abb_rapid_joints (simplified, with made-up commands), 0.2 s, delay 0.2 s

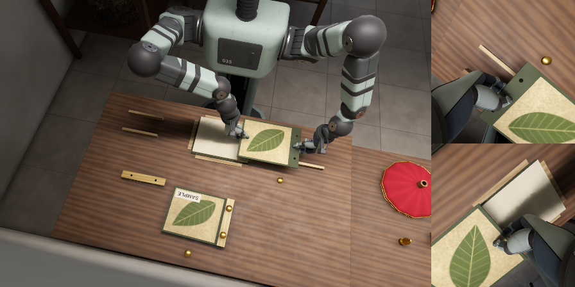R joints 117 8 68 123 45 -6 116, 335 80 65, 0 81 -59, 0 -59 -81, 0, tips 13 32 104, 13 50 105, 6 38 52, -8 36 47. L joints 149 12 -33 133 -24 -22 64, 336 268 66, 1 -81 -59, 0 -59 81, 3, tips 12 -33 104, 20 -50 105, 5 -48 106, -8 -36 47. Torso joints 678. Base. Camera 802 45 1020, -40 -6 -91, -21 98 2
T_ROB_R: MoveAbsJ [117.3,8.4,67.6,123.2,44.7,-5.8,115.6], v10, fine, tool0;
T_ROB_R: g_MoveTo 0.0;
T_ROB_R: Set_thumb [13.2,32.4,104.2];
T_ROB_R: Set_index [13.2,49.8,104.7];
T_ROB_R: Set_middle [5.9,38.2,52.3];
T_ROB_R: Set_ring [-8.4,36.4,46.8];
T_ROB_L: MoveAbsJ [148.7,11.5,-33.3,133.0,-24.4,-22.4,63.7], v10, fine, tool0;
T_ROB_L: g_MoveTo 3.3;
T_ROB_L: Set_thumb [12.5,-33.1,103.9];
T_ROB_L: Set_index [19.5,-50.0,104.7];
T_ROB_L: Set_middle [5.3,-47.9,105.5];
T_ROB_L: Set_ring [-8.5,-35.6,47.3];
Set_torso [677.7];
Set_base [0.0,0.0,0.0];

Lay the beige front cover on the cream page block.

T_ROB_R: MoveAbsJ [120.6,26.9,60.8,135.2,45.7,-4.9,105.6], v400, fine, tool0;
T_ROB_R: Set_thumb [14.8,44.3,100.0];
T_ROB_R: Set_index [14.3,41.3,102.2];
T_ROB_R: Set_middle [5.8,38.2,52.2];
T_ROB_L: MoveAbsJ [149.1,1.2,-16.1,139.9,-24.4,-12.6,80.8], v400, fine, tool0;
T_ROB_L: g_MoveTo 0.0;
T_ROB_L: Set_thumb [13.5,-43.2,99.5];
T_ROB_L: Set_index [19.0,-46.2,103.6];
T_ROB_L: Set_middle [4.5,-40.6,102.2];
T_ROB_L: Set_ring [-8.4,-35.6,47.4];
Set_base [0.0,0.1,0.0];
